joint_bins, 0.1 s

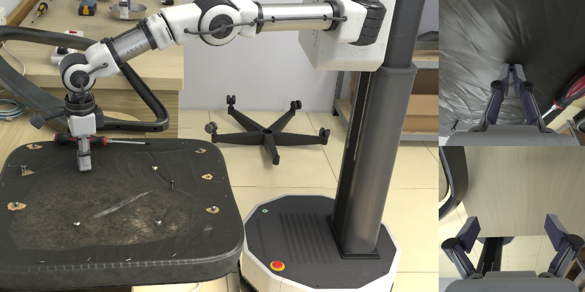R joints 127 0 67 0 -60 0, 679 -248 239, 0 0 -100, 0 -100 0, 96. L joints 99 17 32 -3 -66 2, 720 441 94, 0 0 -100, 31 -95 0, 7. Torso joints 599. Camera 516 1561 767, -8 -87 -49, -100 6 5

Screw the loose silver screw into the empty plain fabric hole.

128 128 128 128 128 128 255 128 128 128 128 128 128 22 128
